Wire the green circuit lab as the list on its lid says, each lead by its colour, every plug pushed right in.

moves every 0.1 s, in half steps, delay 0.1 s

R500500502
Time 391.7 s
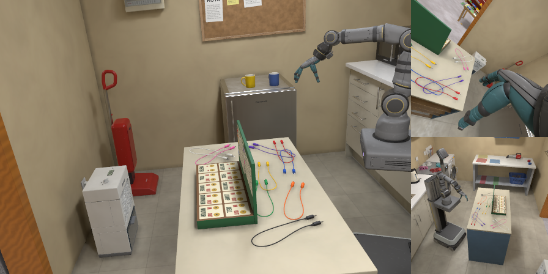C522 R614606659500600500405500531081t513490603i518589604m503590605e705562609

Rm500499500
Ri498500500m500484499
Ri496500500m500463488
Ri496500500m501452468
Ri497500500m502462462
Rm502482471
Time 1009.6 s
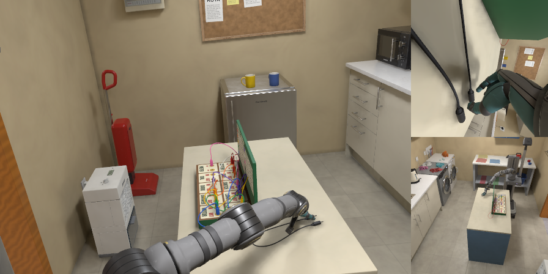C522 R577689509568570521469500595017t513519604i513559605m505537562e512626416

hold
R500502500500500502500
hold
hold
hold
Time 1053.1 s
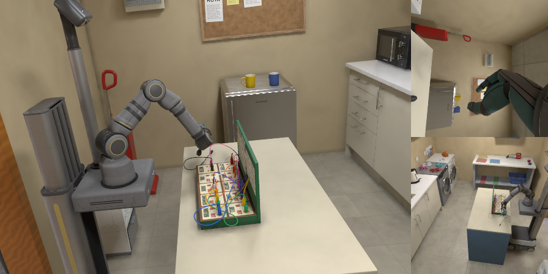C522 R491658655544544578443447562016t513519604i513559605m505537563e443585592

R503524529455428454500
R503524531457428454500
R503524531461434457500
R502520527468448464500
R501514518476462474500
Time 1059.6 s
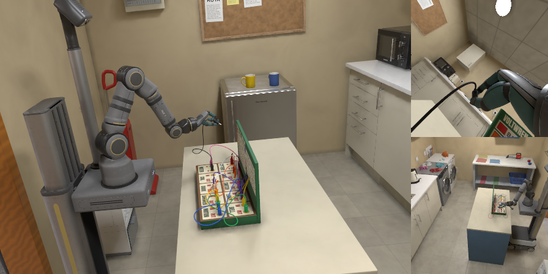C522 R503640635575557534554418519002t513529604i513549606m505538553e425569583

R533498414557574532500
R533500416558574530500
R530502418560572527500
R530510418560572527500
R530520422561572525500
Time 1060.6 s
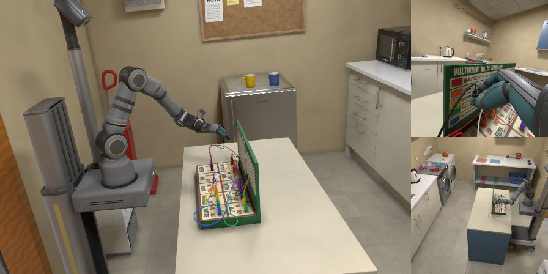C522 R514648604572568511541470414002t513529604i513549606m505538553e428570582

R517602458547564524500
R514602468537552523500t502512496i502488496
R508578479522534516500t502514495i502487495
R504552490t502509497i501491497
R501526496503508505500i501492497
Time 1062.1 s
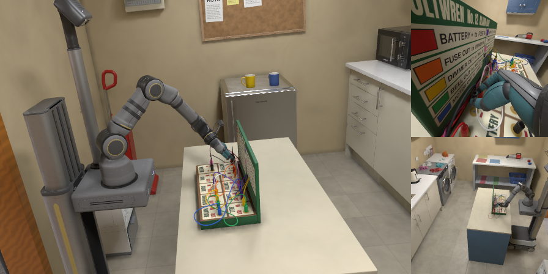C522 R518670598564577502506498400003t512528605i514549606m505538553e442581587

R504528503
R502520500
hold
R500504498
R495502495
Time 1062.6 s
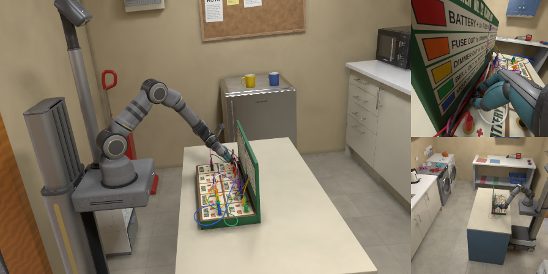C522 R519675600564577500506495400003t512528605i514549606m505538553e444585590

R489500494
R483500491
R481500491
R481500491
R481498491
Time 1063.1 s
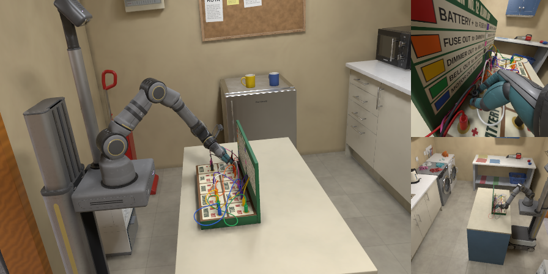C522 R516675599564577500506495400003t512528605i514549606m505538553e444584589

R481498491
R481498491
R481500491
R481500493
R481500493
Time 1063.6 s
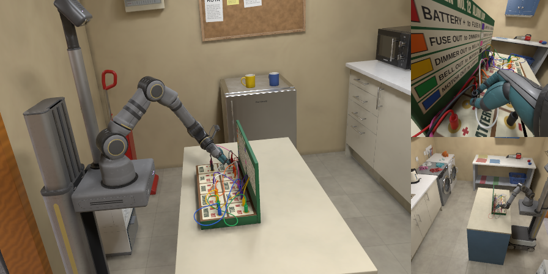C522 R513675597564577500506495400003t512528605i514549606m505538553e442582589

R483500493
R487498494
R493496495
R498484498
R504472499
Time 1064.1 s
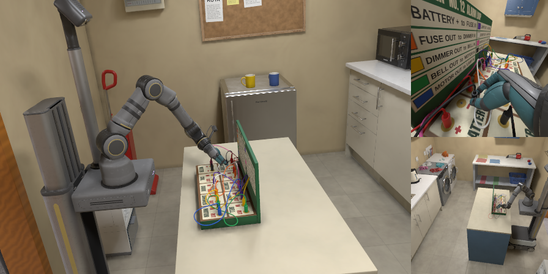C522 R510675597564577500506495400003t512528605i514549606m505538553e441581588

R518466499
R531470497
R539480497e502502500
R539488497
R527494497
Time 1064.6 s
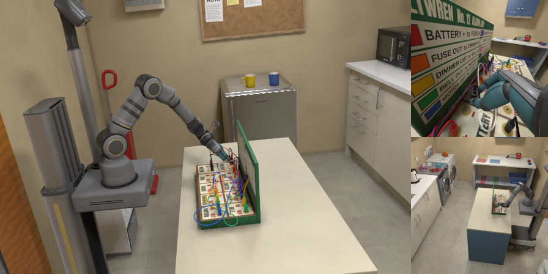C522 R514670596564577500506495400003t512528605i514549606m505538553e440580587

hold
hold
R502500498
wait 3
R501508506504500501500
R500516512508500499500
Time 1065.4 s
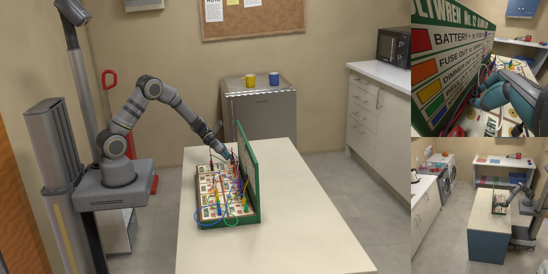C522 R517669596564577500506495400003t512528605i514549606m505538553e441581587

R502522514510500500500
R500522512
R501518508
R499516504
R500512500502500500500
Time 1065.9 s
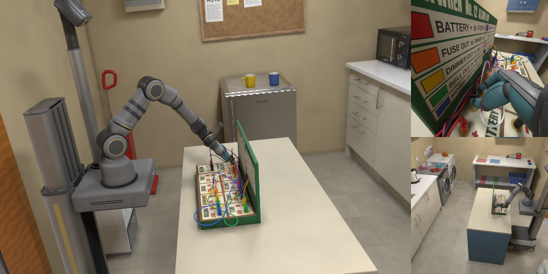C522 R517673599564577503506500400003t512528605i514549606m505538553e442582588

R500510498
R500508498
R500510498
hold
hold
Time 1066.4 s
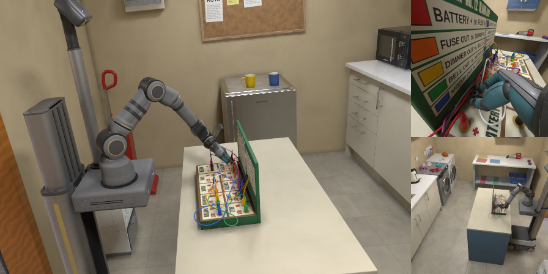C522 R517675599564577504506500400003t512528605i514549606m505538553e443583589

hold
hold
R500502498
R500504498
R500508498
R500512498
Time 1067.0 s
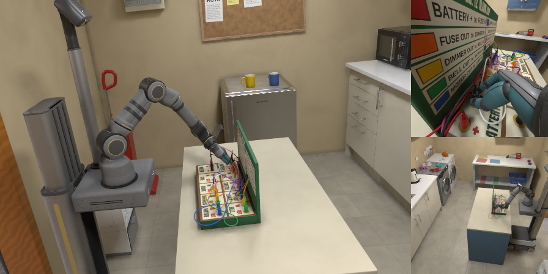C522 R517676599564577504506500400003t512528605i514549606m505538553e443584589

R500516498t501511497i501489496
R500518500t501513496i501487495
R502518500t501514496i502486495
R500520500t501516495i503485494
R500522500t501517494i503483493
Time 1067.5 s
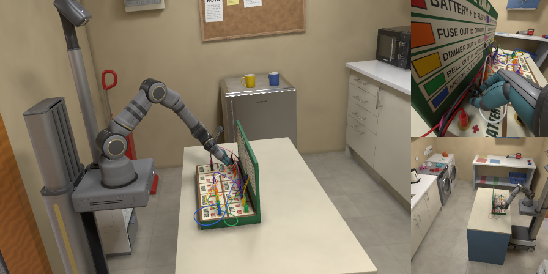C522 R517678599564576504505500400002t514528605i514548606m505538553e444585590

R500522500t500518493i502482492
R502522500
R502516500
hold
Ri493484493
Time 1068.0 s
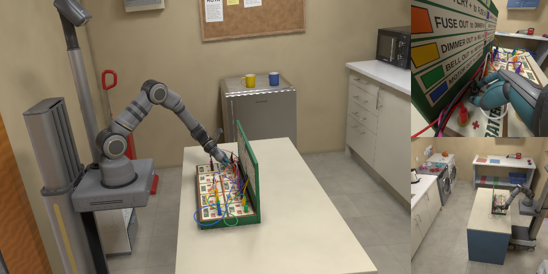C522 R516680599564576504505501400000t516531604i524547606m505538553e445586591

R502510498
hold
hold
hold
R502510498
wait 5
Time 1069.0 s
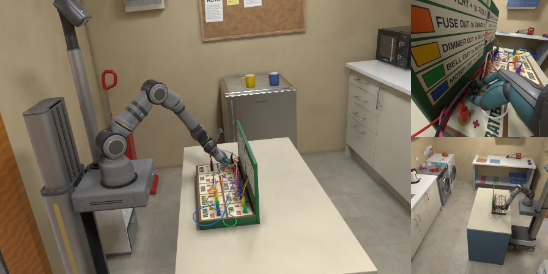C522 R516680599564576504505501400000t516532603i523548606m505538553e445586591

hold
hold
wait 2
R502512500
R502514500
hold
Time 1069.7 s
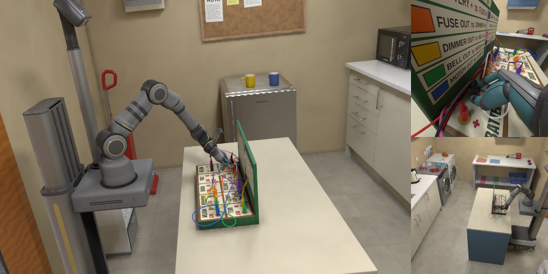C522 R516680599565576504505501400000t516532603i523549606m505538553e445586591

R504516501
hold
hold
hold
hold
hold
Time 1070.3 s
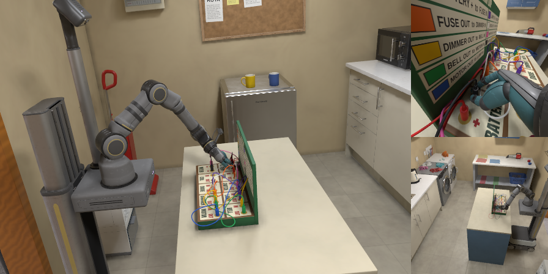C522 R516681599565576504505501400000t516533603i523549606m505538553e445587591

hold
hold
hold
hold
hold
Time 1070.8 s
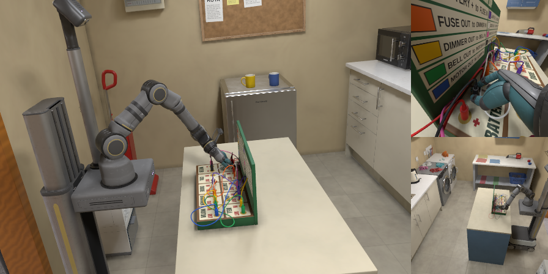C522 R516681599565576504505501400000t516534603i524549606m505538553e445587591

hold
hold
hold
hold
hold
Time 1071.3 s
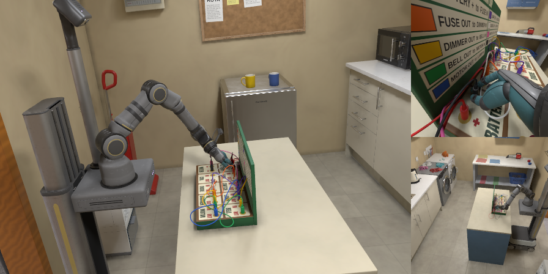C522 R516681599565576504505501400000t516534603i524549606m505538553e445587591

hold
Rt498512496
hold
hold
hold
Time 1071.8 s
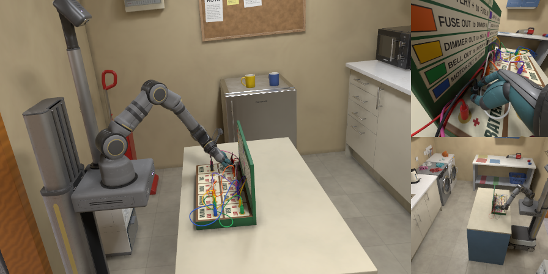C522 R516681599565576504505501400000t516534603i524550607m505538553e445587591

hold
hold
hold
hold
hold
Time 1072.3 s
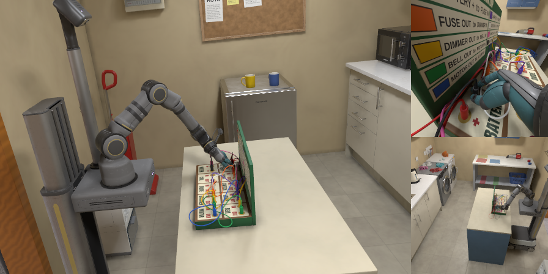C522 R516681599565576504505501400000t516534603i524550607m505538553e445587591

hold
hold
hold
hold
hold
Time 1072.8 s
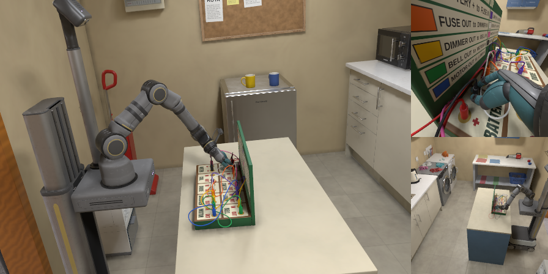C522 R516681599565576504505501400000t517534603i524550607m505538553e445587591

hold
hold
hold
hold
hold
hold
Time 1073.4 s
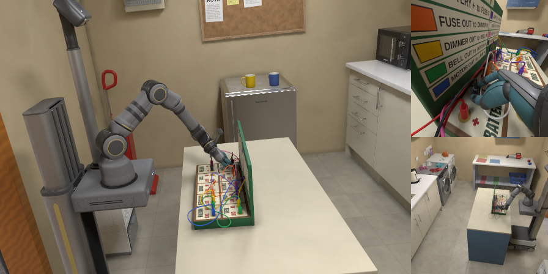C522 R516681599565576504505501400000t517535603i524550607m505538553e445587591

hold
hold
hold
hold
hold
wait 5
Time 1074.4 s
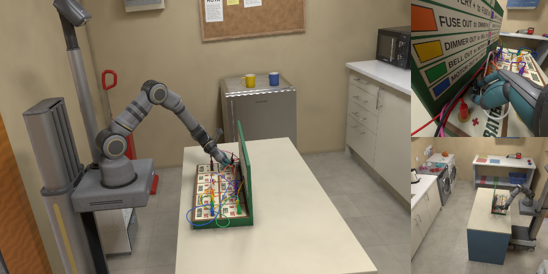C522 R516681599565576504505501400000t517535603i524550607m505538553e445587591

hold
hold
hold
hold
hold
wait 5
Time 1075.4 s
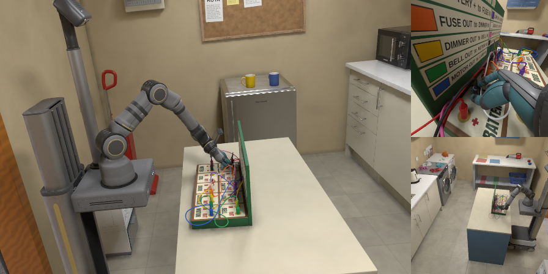C522 R516681599565576504505501400000t517535603i524550607m505538553e445587591

hold
hold
hold
hold
hold
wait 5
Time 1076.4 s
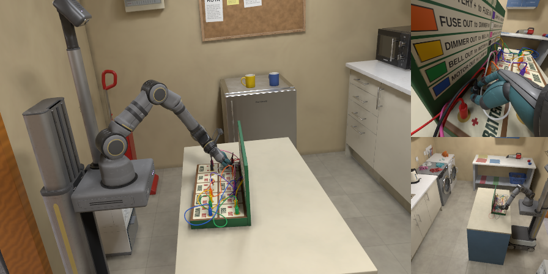C522 R516681599565576504505501400000t517535603i524550607m505538553e445587591

hold
R502504500t498511496
R500496500500500500500t497507497i492484493m500500501
R500490500t497497500i492494497m500499504
R500484500t497487502i492505499m500499507
R496474501t500485502i498509499m500500506
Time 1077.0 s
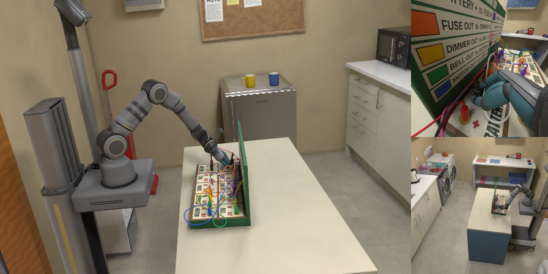C522 R517680599565576504505501400000t513532603i516551606m505537555e445586590

R493456503t500486501i498510499m500500505
R486426502504506499500t500493500i498507498m500500504
R472398499507512497500i498503499
R441386502511522494500i499499500
R410386505516530491500
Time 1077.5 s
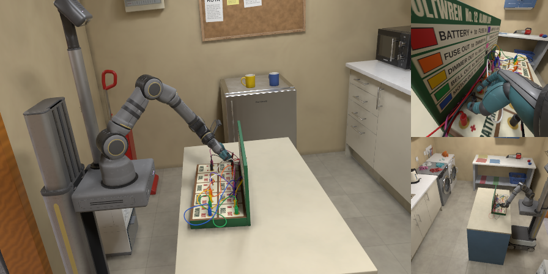C522 R514668599566575503502503400018t513518604i513562605m505537562e440580588

R379410510520538489500
R356432510522542488500t500501500
R344452510522544488500
R340468509522544488500
R346496508520542489500
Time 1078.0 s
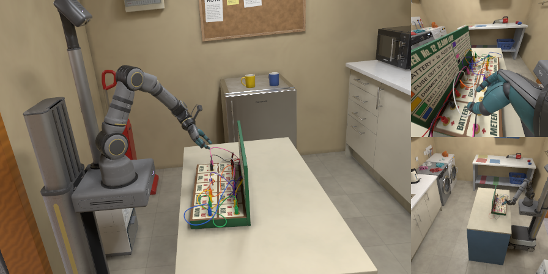C522 R490652601571570497479517404017t513519604i513560605m505537563e425568581

R359522508518538491500
R389534505513528494500
R424534503509518495500
R457524501
R478516500
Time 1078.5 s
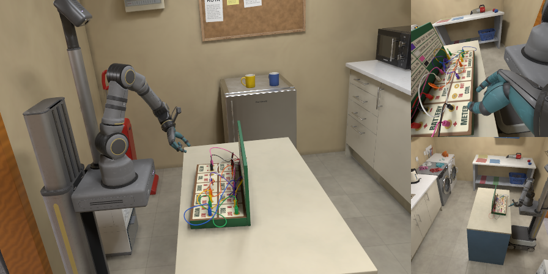C522 R467655603574566489461528412017t513519604i513560605m505537563e417565580

R490510498
hold
R498502498
hold
hold
R498488498t500493500i500506500
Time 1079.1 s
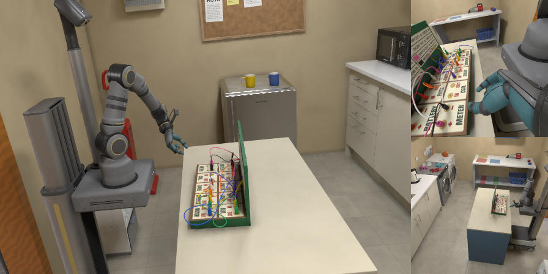C522 R465657603574566488461529413017t513519604i513560605m505537563e418566581

R494476499t500488500i500512500
R490464498t500483500i500517500
R490460498t500481500i500518500
R490460498t500481499i500518499
R490460498500502500500t500486498i500513498
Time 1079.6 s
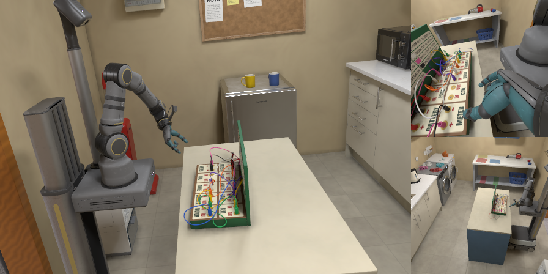C522 R463652603574566488461529413045t513501605i513579606m505537563e415564579

R490460498t500492499
R490460498
R492470499
hold
hold
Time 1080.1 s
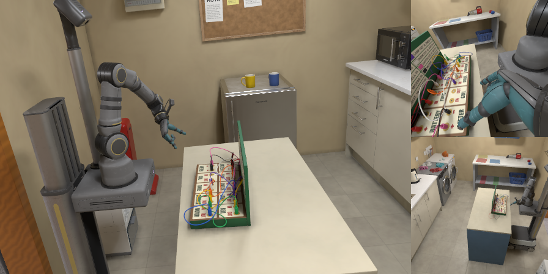C522 R461645603574566488460529413059t513490603i513586605m505537563e411563575

hold
hold
hold
hold
hold
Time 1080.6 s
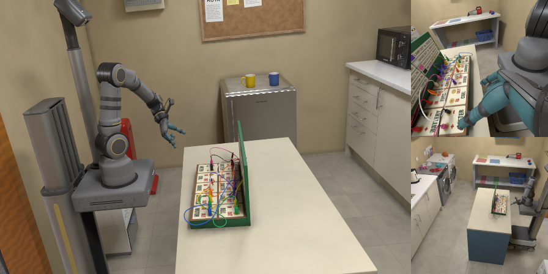C522 R461644603574566488460529413059t513490603i513586605m505537563e410562575

hold
hold
hold
hold
hold
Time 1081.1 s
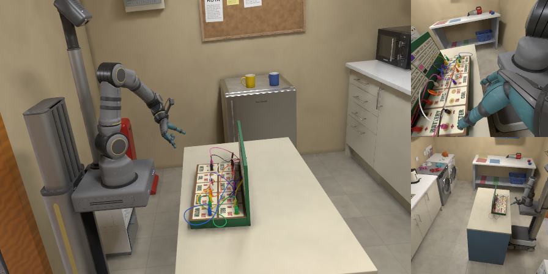C522 R461644603574566488460529413059t513490603i513586605m505537563e410562575

done
